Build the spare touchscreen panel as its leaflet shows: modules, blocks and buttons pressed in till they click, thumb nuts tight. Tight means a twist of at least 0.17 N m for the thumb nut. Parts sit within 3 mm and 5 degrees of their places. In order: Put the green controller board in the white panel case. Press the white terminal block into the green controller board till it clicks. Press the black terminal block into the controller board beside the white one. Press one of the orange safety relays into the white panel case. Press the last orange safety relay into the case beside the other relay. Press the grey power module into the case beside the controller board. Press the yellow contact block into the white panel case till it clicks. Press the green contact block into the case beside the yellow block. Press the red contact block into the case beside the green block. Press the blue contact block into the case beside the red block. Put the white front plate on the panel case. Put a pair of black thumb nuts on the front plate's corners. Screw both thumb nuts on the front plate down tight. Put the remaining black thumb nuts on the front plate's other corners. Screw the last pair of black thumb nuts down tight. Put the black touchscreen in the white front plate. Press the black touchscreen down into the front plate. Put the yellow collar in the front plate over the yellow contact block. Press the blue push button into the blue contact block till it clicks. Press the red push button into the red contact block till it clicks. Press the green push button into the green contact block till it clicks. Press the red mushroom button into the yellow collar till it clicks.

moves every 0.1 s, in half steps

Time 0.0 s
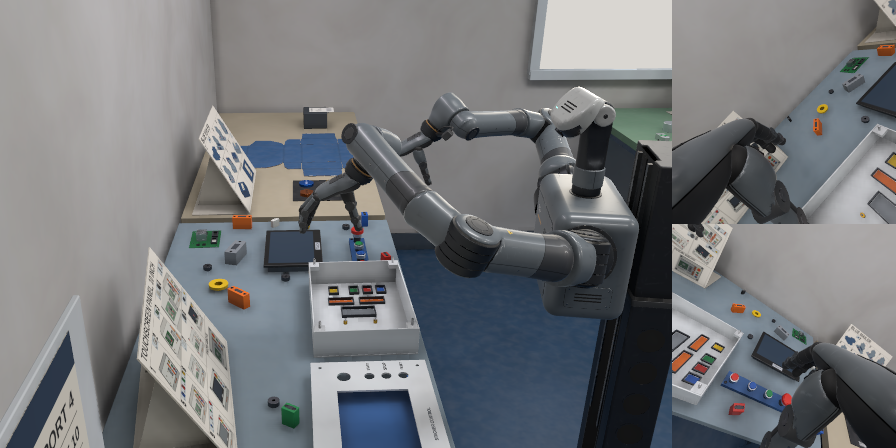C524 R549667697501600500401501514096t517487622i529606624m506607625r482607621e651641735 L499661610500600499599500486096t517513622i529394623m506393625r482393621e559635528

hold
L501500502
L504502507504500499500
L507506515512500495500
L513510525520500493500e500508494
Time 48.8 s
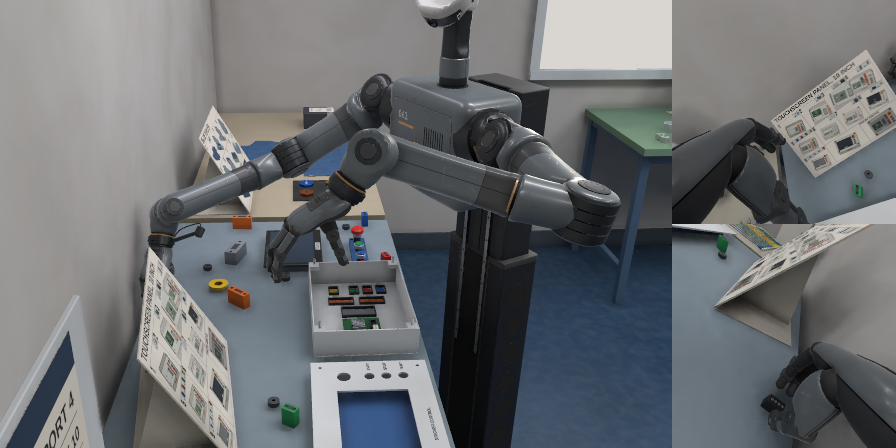C524 R396724627500600500486500401028t516525623i526569625m506569625r487540567e472648686 L489635514500600500597500524096t517513622i529394623m506393625r482393621e600610508

R500526500t500505500i499494500m500495500
R500518500m500495500
R500510500t500504500i499494500m500495500
Rt500503500i499494500m500495500
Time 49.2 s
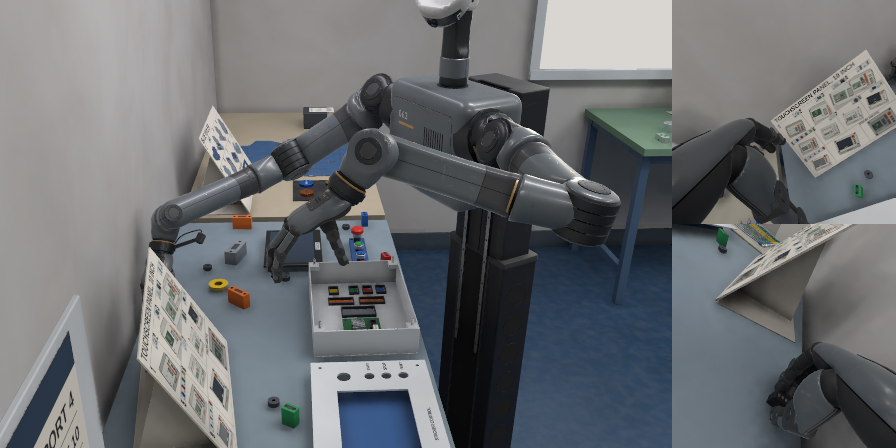C524 R396728627500600500485500401016t516530623i525562625m506562625r487540567e472648683 L489635514500600500597500524096t517513622i529394623m506393625r482393621e600610508

Rt500503500i499494500m500495500
Rt500504500m500495500
Rt500504500
R500498500t501505499i500496499m500497499
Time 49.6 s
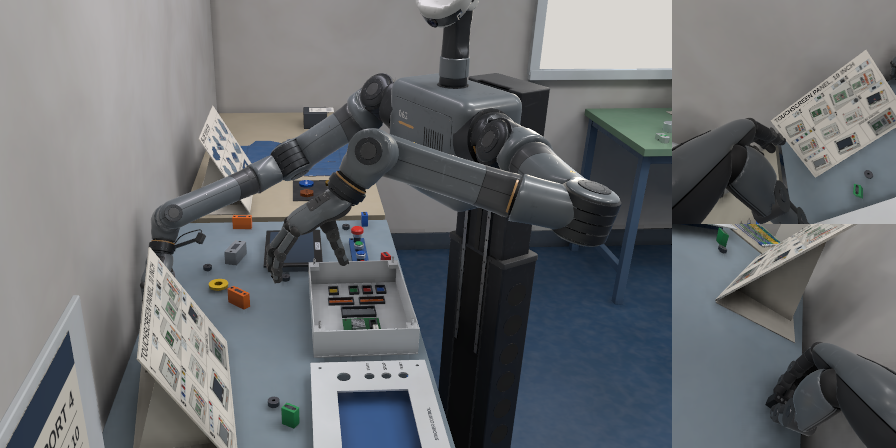C524 R396728627500600500485500401009t516532624i524558625m506558625r487540567e472648683 L489635514500600500597500524096t517513622i529394623m506393625r482393621e600610508

R500492500t502517494i499489496m500492496r500500497
R500484500t503527489i499485494m500487493
R500476500t503523490i499487494m500489494r500500497
R500472500t503522492i499486495r500500497
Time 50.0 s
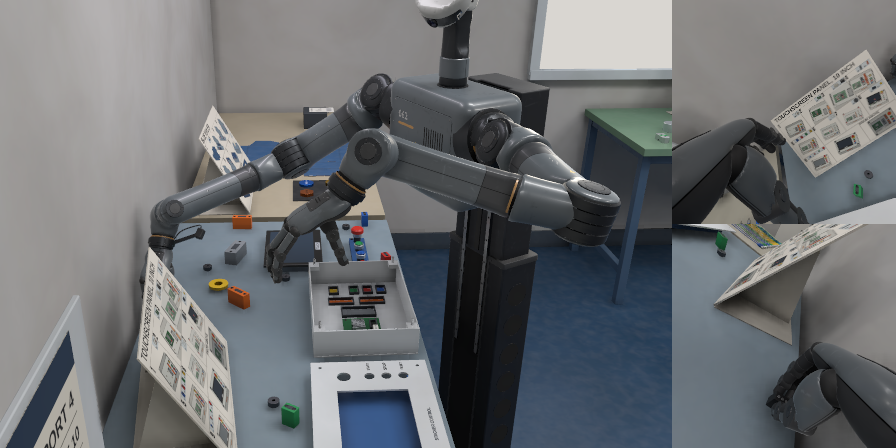C524 R396724627500600500485500401006t516534623i524557625m506557624r487540563e472648686 L489635514500600500597500524096t517513622i529394623m506393625r482393621e600610508

R500482500t503520492i499487495m500489495r500500497
Rt503520493m500490496r500500497
Rt503519493i499488495m500491496r500500497
Rt502518494i499489496
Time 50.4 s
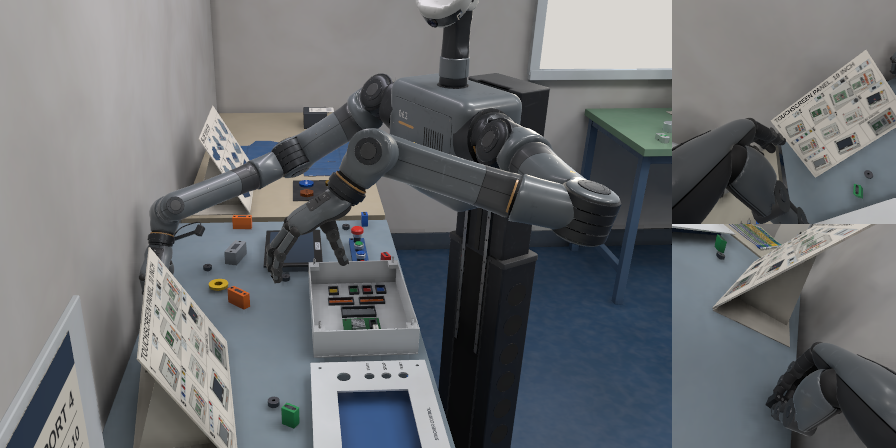C524 R396722627500600500485500401006t516534623i524557625m506557624r487540560e472648687 L489635514500600500597500524096t517513622i529394623m506393625r482393621e600610508

R504498499t502516495i499490496m500492496r500501497
R526494497t502515495
R551490496i499491497m500493497
R584484492498496501500t502514495r500501499
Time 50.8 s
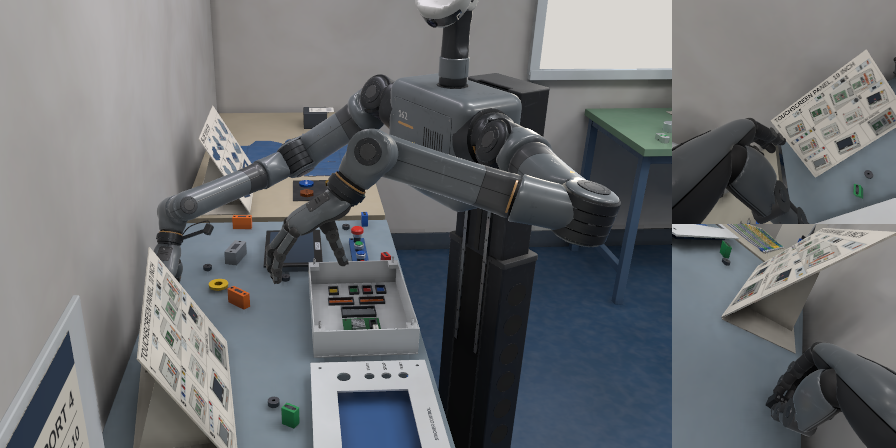C524 R403721626500600500485500401007t516534623i524557625m506557624r487541557e476650694 L489636514500600500597500524096t517513622i529394623m506393625r482393621e600610508

R609480490498488501500t502515495e545512582
R619480486499470498500r500501499e535500567
R619480486499452498500
R616482486499444498500
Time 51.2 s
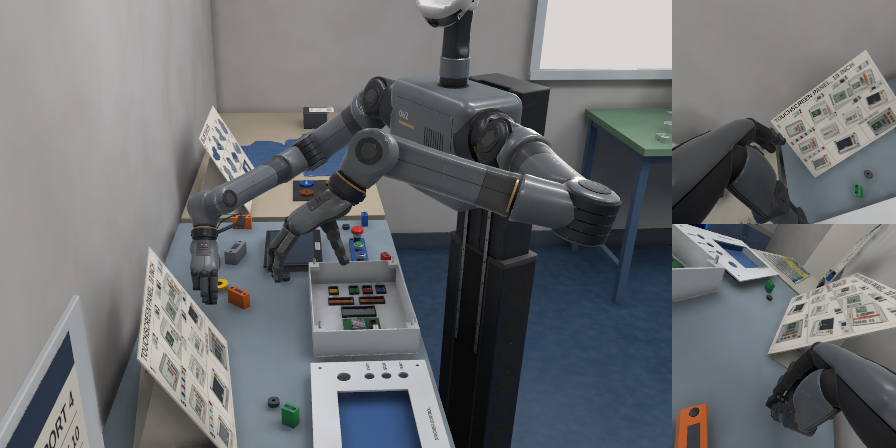C524 R430716624499600499512499401007t516533623i524557625m506557625r486543556e484651709 L489635515500600500597500524096t517513622i529394623m506393625r482393621e600610508

R616480486499442498500
R617480488499442498500
R617480488499442498500
R619480486497442497500
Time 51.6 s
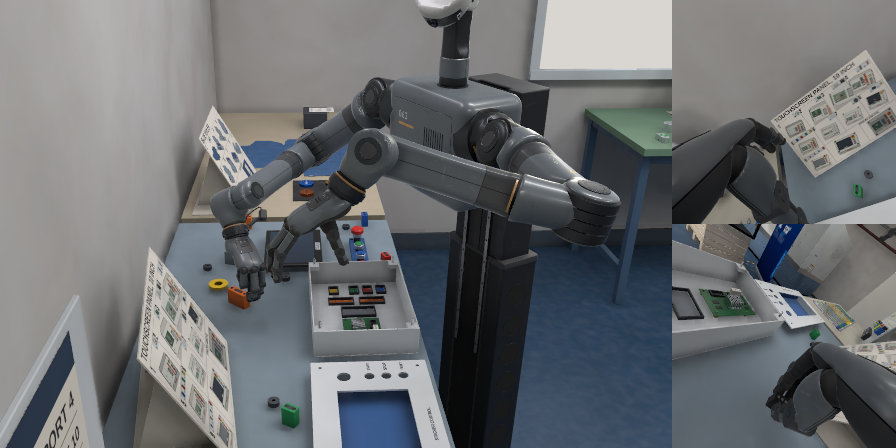C524 R456711621500600497553498415007t516533623i524557625m506557625r486543556e487650714 L489635514500600500597500524096t517513622i529394623m506393625r482393621e600610508

R616478486497442497500
R616480486500442497500
R616480486500442497500
R616478486500442497500
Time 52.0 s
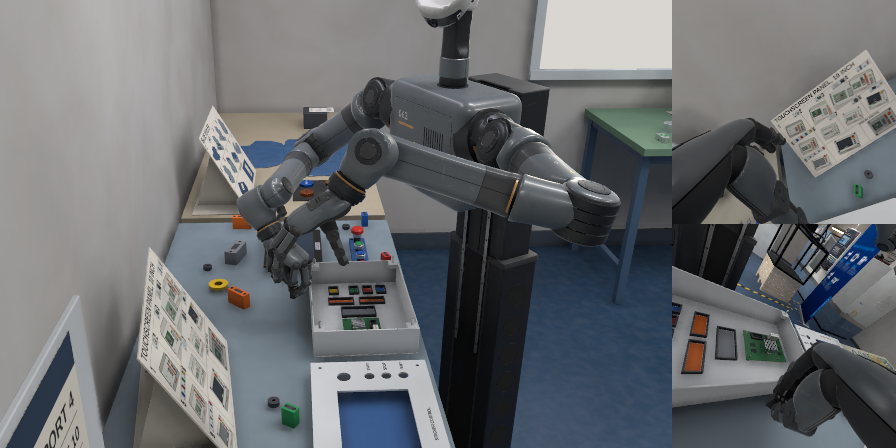C524 R482706618502600497584496445007t516533623i524557625m506557625r486543556e486650713 L489635514500600500597500524096t517513622i529394623m506393625r482393621e600610508

R616478486500442497500
R616478486499442496500
R616480486499442496500
R615484485500444497500
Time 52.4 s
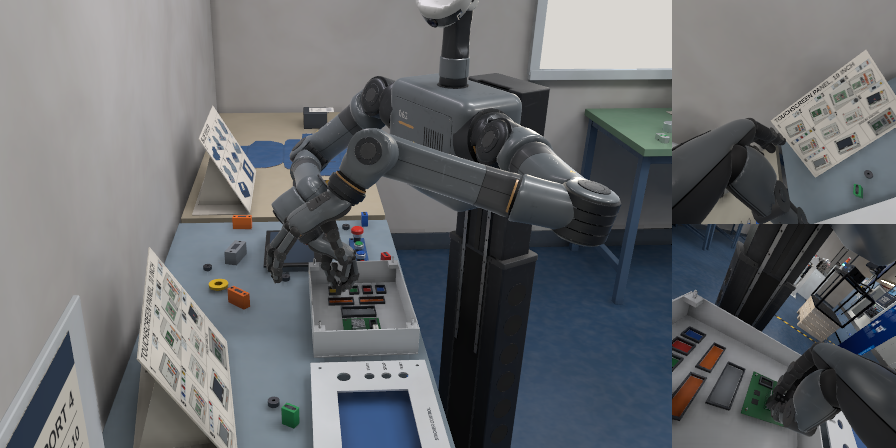C524 R508702615505600498599495486007t516533623i524557625m506557625r486543556e484653705 L489635514500600500597500524096t517513622i529394623m506393625r482393621e600610508

R611496486500448497500
R588538489499464498500
R559576492499482498500
R529580497
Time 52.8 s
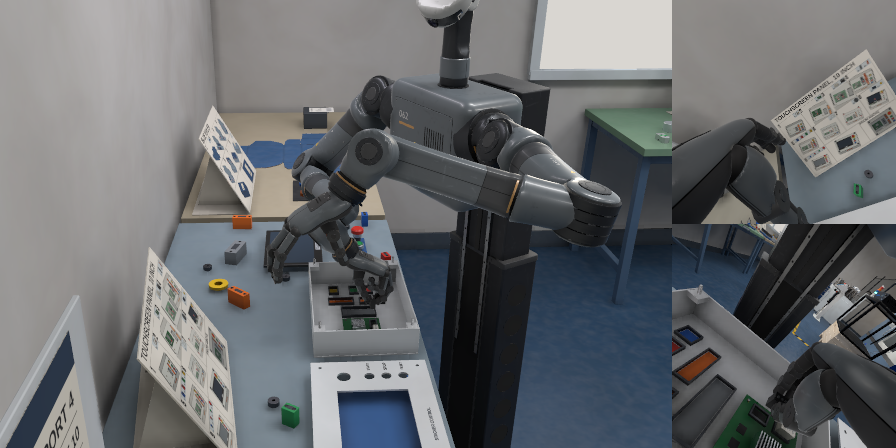C524 R525712613507600499599493509007t516533623i524557625m506557625r486543556e485659695 L490635514500600500597500524096t517513622i529394623m506393625r482393621e600610508

R507562499500498500500
R500534500
R500510500
hold
